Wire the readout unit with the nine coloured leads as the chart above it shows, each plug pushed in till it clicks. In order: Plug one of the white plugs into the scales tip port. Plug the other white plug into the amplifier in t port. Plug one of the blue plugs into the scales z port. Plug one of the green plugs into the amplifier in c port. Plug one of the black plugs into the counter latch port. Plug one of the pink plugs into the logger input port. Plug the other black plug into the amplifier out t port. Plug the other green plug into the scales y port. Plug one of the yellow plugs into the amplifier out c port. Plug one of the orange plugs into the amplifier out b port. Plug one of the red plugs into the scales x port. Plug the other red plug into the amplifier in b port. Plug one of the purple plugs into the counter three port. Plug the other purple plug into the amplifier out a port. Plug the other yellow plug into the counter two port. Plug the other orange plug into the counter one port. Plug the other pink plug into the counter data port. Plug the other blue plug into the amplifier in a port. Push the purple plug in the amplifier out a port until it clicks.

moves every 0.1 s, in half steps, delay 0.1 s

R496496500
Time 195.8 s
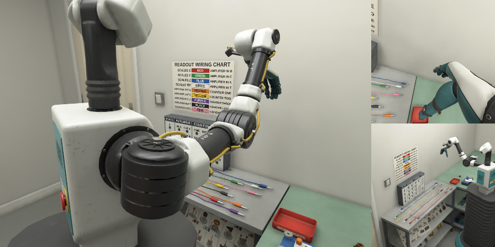C515 R571535464500600500582500558096t515488623i521606624m504606625r487607622l472604602e534545398

R496490500
R496478498e498480498
R496460498500500498500e496462496
R494442498e496444494
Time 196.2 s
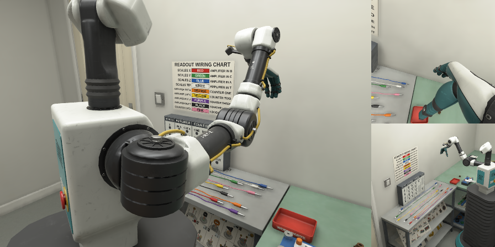C515 R571533464500600500582500558096t515488623i521606624m504606625r487607622l472604602e534544398

R494446498e498446494
R496450500e498448494
R498452500e498448496
R498454500e496452496
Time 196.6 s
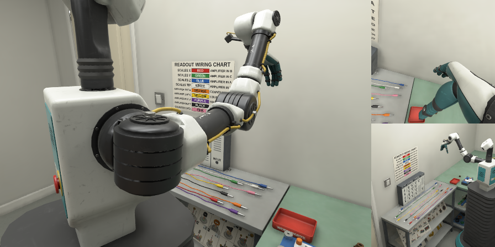C515 R571522464501600500582499558096t515488623i521606624m504606625r487607622l472604602e533532397

R496450500e496450496
R496454498500502498500e496456498
R496466498e496472500
hold
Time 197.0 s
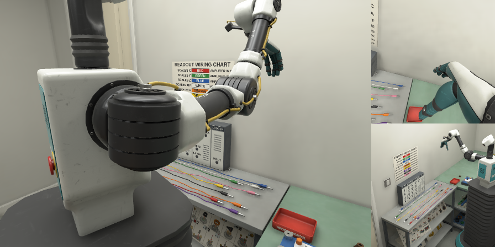C515 R571513464501600500582499557096t515488623i521606624m504606625r487607622l472604602e533522396

hold
hold
hold
hold
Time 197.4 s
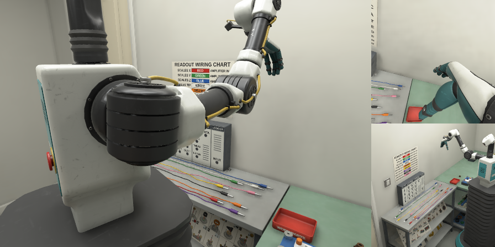C515 R571512464501600500582499557096t515488623i521606624m504606625r487607622l472604602e532521396

hold
Ri499500500m500496500
R496496500i497500500m500476497r500484501l500495502
Ri496500500m501449480r500456492l502471507
Ri495500500m502445456r502438465l506442491
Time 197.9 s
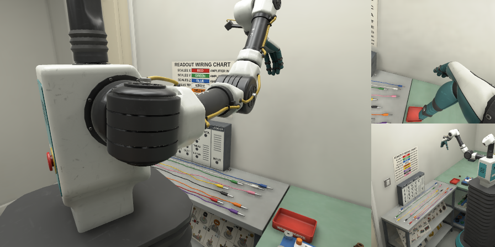C515 R571512464501600500582499557096t515488623i520606624m504598625r487603622l472603603e532521396

Rm502466457r503453448l507442463
Rm501488474r502479458l505467455
Rm501497492l501493467
Rm500499495l500500489
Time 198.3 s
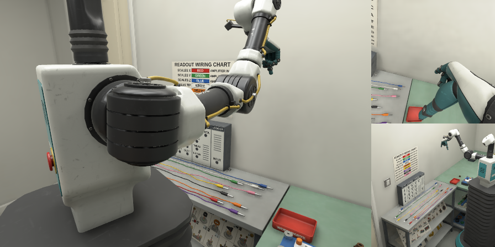C515 R571512464501600500582499557072t515488623i515605624m506545580r490540574l479538573e532521396

Rr500500498l501500498
Rr500500498l501500498
Rm500500499r500500498l500501497
Rr500500498l500500498
Rr500500498l500500499
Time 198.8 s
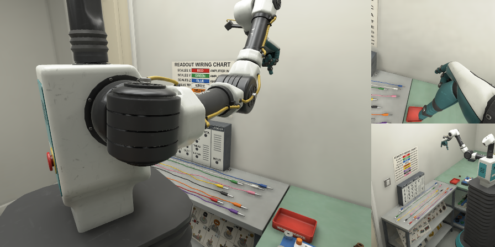C515 R571512464501600500582499557072t515488623i515605624m506544575r490540568l479539560e532521396

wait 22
R498498498
R504500496502502498500
R512504493502506498500
R517506491504510498500
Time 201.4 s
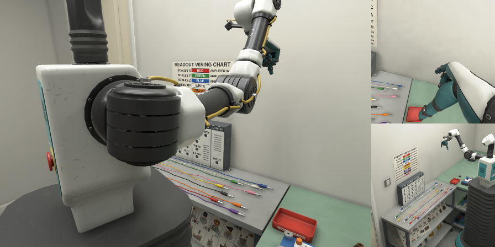C515 R571512463502600500582499557072t515488623i515605624m506544575r490540566l479539559e532521396

R523506486504514496500
R529510482504518494500
R535512478504520494500
R540516473505524492500
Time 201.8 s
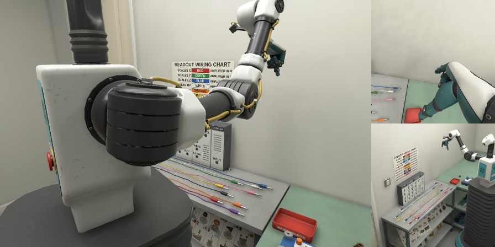C515 R576514461504600502587495549072t515488623i515605624m506544575r490540566l479539559e533525395

R546518469505526490500
R550520463505530490500
R553520454505532488500
R557524444507536488500
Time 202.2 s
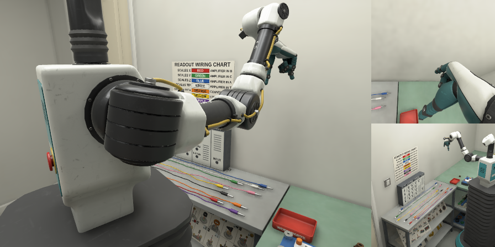C515 R586518455511599505594488532072t515488623i515605624m506544575r490540566l479539559e534531394

R558526436507538486500
R557526426507542484500
R557526416505544482500
R554526406505548480500
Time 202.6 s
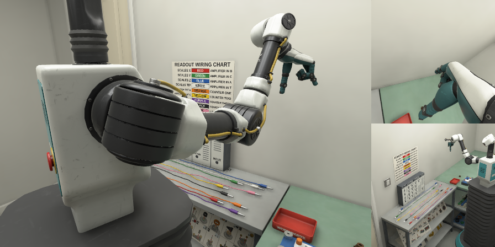C515 R599524442522597506597478506072t515488623i515605624m506544575r490540566l479539559e535541391

R547528395505550478500
R541526383504550476500
R532524372502552474500
R523520360500554470500
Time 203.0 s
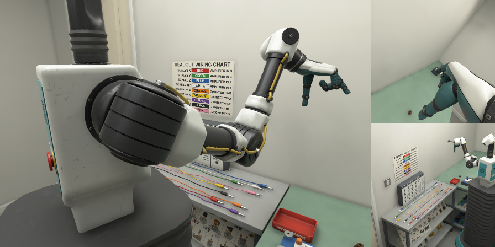C515 R610530421537593500589465473072t515488623i515605624m506544575r490540566l479539559e534554386

R510518351498556468500
R496514342498558466500
R482506341498556462500
R487490387499534456500
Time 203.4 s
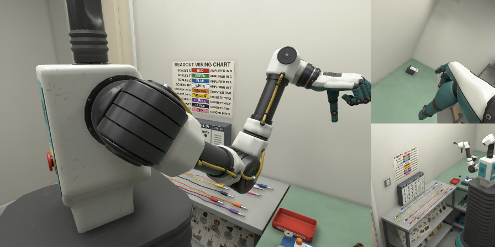C515 R614534391553583484564448443072t515488623i515605624m506544575r490540566l479539559e531568378

R510474475501496452500
R530464562505464454500
R531460612511446457500
R518456629519440459500
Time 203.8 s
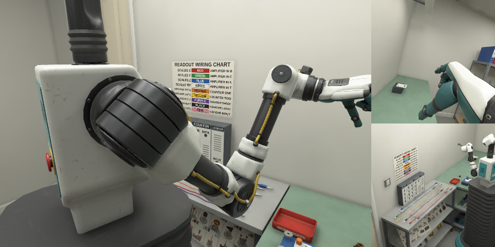C515 R617529382575564484543434439072t515488623i515605624m506544575r490540566l479539559e527577372

R501452632527436458500
R482448627533434460500
R469442612537438460500
R467434586537446458500
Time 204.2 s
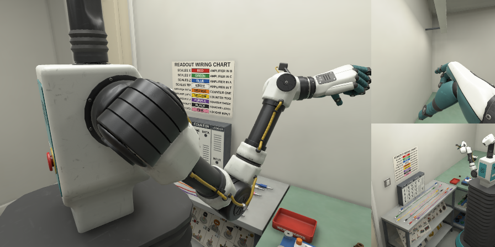C515 R619520409588540527548430447072t515488623i515605624m506544575r490540566l479539559e524579371

R475430552535460454500
R485430521531472450500
R487434509525478448500
R481440509519476447500
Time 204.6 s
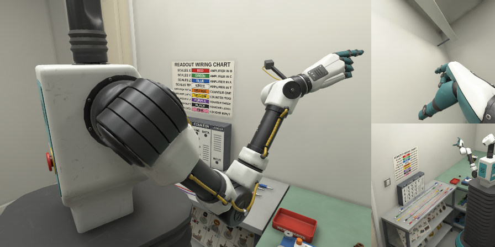C515 R615505422582502557542429443072t515488623i515605624m506544575r490540566l479539559e525581368

R471450518513470449500
R464462526505464452500
R458478533499460456500
R452490533493456458500e512498475
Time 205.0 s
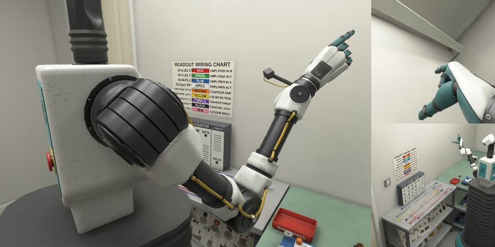C515 R609494425565471570527423443072t515488623i515605624m506544575r490540566l479539559e529581363

R448506529486454463500e508500471
R441516524478456467500
R441532518470460474500
R445542512465464480500
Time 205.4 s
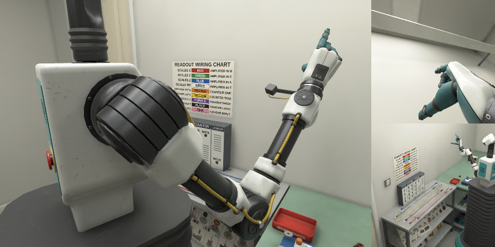C515 R599495432532465588521412458072t515488623i515605624m506544575r490540566l479539559e531582358

R453556511457466489500
R462564508454470497500
R470574506450476505500
R480582499447482511500
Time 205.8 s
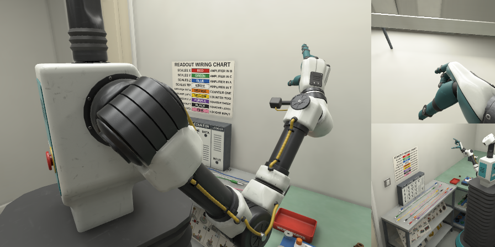C515 R589507435507490599519403488072t515488623i515605624m506544575r490540566l479539559e531585353

R490586493447486517500
R497586484447492523500
R504586476448498527500
R508582469450506529500
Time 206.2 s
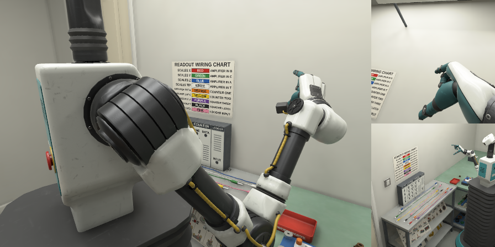C515 R586527433496526596530408526072t515488623i515605624m506544575r490540566l479539559e530587347

R514580461452512533500
R515576455454518535500
R517568449458522535500
R516562445462526535500
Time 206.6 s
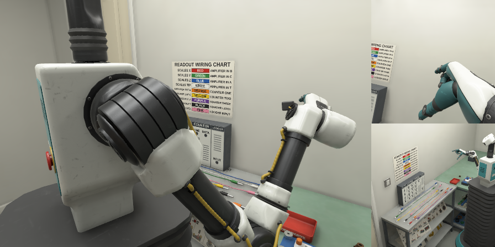C515 R589545425493555583551431551072t515488623i515605624m506544575r490540566l479539559e530589342

R518558443466530534500
R518550441470532532500
R514544439472534530500
R512538439476536528500
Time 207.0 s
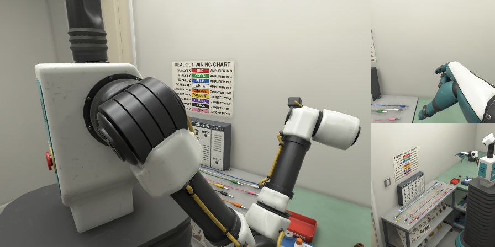C515 R594558413492572569575458551072t515488623i515605624m506544575r490540566l479539559e529590338

R510532439480536525500
R510526441481536523500
R508522445485534521500
R505518450487532517500
